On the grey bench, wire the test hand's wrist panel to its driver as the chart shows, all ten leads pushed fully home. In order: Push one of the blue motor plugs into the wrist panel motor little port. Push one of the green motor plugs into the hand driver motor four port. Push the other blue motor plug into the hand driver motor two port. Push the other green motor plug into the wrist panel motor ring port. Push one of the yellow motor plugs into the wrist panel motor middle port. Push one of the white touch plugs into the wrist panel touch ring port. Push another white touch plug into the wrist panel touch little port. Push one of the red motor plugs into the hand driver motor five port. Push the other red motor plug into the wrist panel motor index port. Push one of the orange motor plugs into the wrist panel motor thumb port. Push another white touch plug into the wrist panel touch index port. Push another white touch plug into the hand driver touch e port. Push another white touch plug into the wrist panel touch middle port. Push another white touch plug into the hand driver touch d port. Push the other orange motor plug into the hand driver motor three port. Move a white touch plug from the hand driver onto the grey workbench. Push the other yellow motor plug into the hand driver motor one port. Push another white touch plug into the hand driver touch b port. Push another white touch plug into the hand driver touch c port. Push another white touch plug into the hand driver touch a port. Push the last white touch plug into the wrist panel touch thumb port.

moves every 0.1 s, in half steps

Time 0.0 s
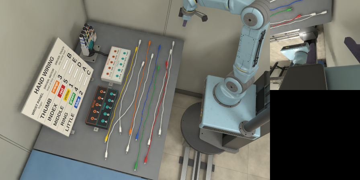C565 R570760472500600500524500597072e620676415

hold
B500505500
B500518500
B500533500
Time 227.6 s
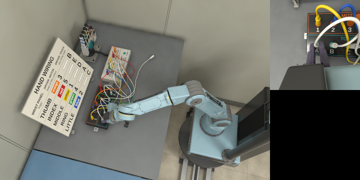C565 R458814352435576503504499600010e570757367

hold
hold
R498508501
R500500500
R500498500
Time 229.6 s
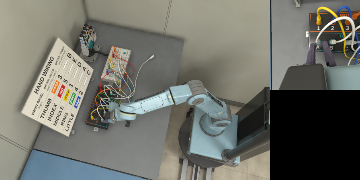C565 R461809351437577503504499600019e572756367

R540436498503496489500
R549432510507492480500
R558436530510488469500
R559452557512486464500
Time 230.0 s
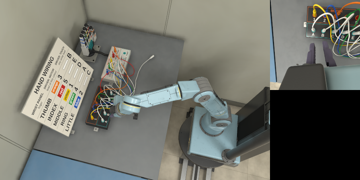C565 R472794355450587504496493600019e578752369

R555476579513486465500
R552496595513486465500
R551502597511488466500e501502538
R550502598511488466500
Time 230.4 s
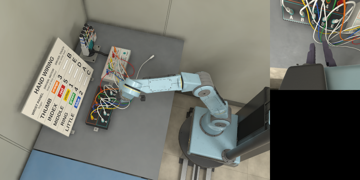C565 R484793375473596508484487598019e580751376

R551502600511488466500
R550504598512488468500
R550506598514488467500
R552508602513488465500
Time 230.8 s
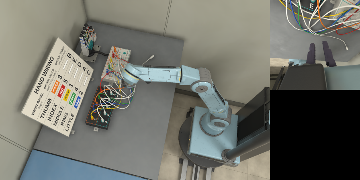C565 R494793393492599515473484595019e579752381

R550510598513488465500
R551514600513486465500
R550518598513486465500
R549522596513488465500
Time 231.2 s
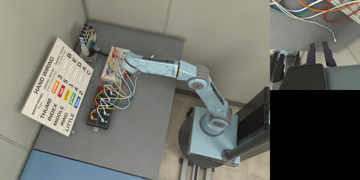C565 R506796417518595525458485589019e578754386

R548524595513488465500
R551524597513488465500
R550522594512488468500
R549524596513486465500
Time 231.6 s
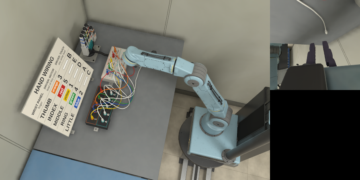C565 R517801438538586535446489584019e576756391

R548524595513486465500
R543528586514488467500
R537536571512488468500e489514522
R522544545510488472500e486516517
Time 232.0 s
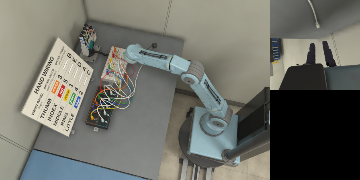C565 R526808454554571546437497578019e573759396

R510548522508490477500e483516507
R500536504507494487500
R499518498504498495500
R499504498502500499500
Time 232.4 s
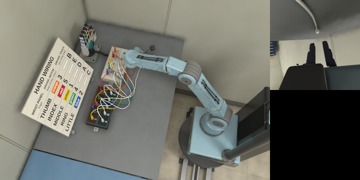C565 R527814456558564551434500575019e570762397

hold
R500500500
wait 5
R500502500
hold
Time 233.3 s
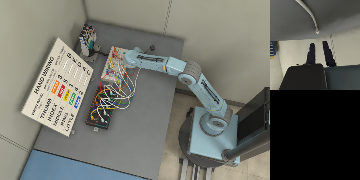C565 R527814456558564551434500575019e570762397

hold
hold
R508512510
R516524521500498500500
R522530527
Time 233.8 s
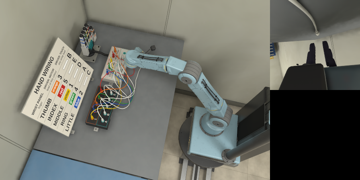C565 R528816457557564551434500575019e571762398

R522528522500498500500
R516526516
R510524510
R505522504
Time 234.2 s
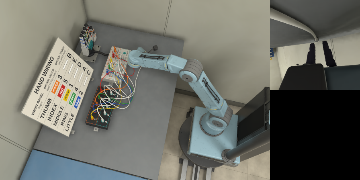C565 R532822462557564551433500574019e572762401

R501520502
R500512500
hold
R500504500500500500481
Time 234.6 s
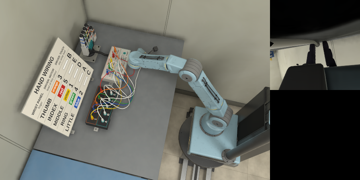C565 R533825462557564551433500574019e572762401

hold
hold
hold
hold
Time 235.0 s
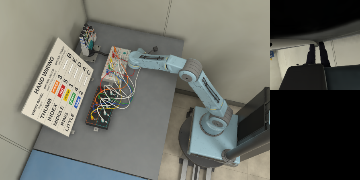C565 R533825462557564552433499574011e572762401

hold
hold
hold
R500480500498504505500
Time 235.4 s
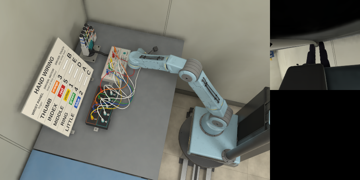C565 R533825462557564552433499574010e572762401

R498454501497508515500
R487432501496516530500
R470428499494522538500
R458432498492524543500
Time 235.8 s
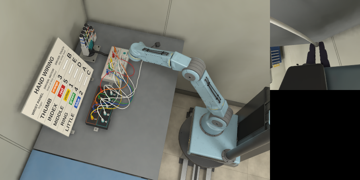C565 R529813462549576544443490581010e575760401

R454438500493524545500
R453444501493526545500
R450446500493526545500
R451444502493526545500
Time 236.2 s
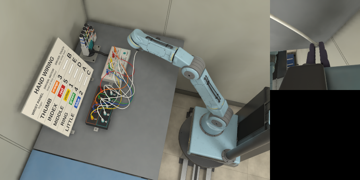C565 R520801462530589534462479590010e575761404

R451448502493526545500
R450460500493524545500
R448470501493524545500
R448482501493524545500
